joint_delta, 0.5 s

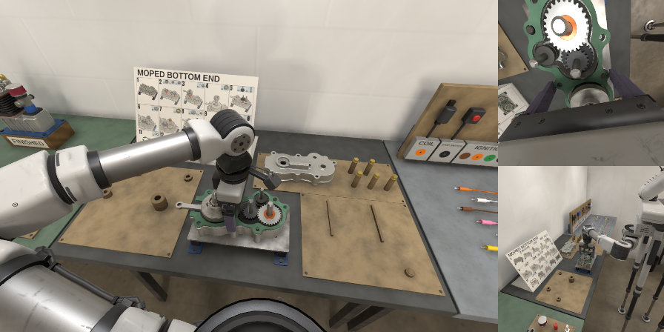R joints -83 104 82 135 74 85 -138, 563 77 925, 0 0 -100, -100 7 0, 101. Torso joints 594. Base. Camera 251 9 1388, 70 8 -71, 12 -99 0

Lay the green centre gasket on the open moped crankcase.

R502498507500505498499497 B500500500
